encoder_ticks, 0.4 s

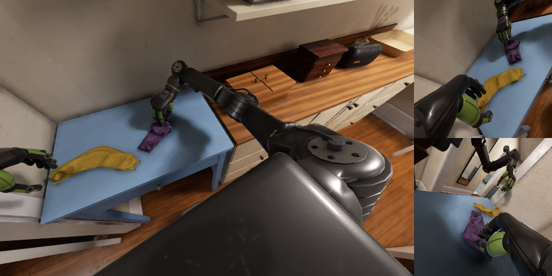R joints 60 21 -47 54 105 -93 -85, 518 -84 166, -11 30 -95, -33 89 32, 4, tips 15 35 126, 21 55 127, 4 54 127, -13 47 122, -28 49 109. L joints 33 65 -13 128 77 -84 12, 403 266 285, 0 1 -100, -84 54 0, 41, tips 15 -19 124, 21 -75 125, 4 -74 125, -13 -75 122, -28 -77 109. Torso joints 412. Base. Camera 81 -37 641, 46 -29 -84, -53 -85 0
2727,2286,1511,2667,3247,993,1075,4,15,35,126,21,55,127,4,54,127,-13,47,122,-28,49,109,2419,2785,1900,3500,2922,1092,2183,41,15,-19,124,21,-75,125,4,-74,125,-13,-75,122,-28,-77,109,412,0,0,2048

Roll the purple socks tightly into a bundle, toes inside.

2817,2258,1398,2803,3110,981,1206,0,16,53,120,20,47,123,4,48,124,-13,47,122,-28,49,109,2421,2785,1900,3499,2923,1090,2183,41,15,-18,124,21,-75,125,5,-74,125,-13,-75,122,-28,-77,109,411,0,0,2048
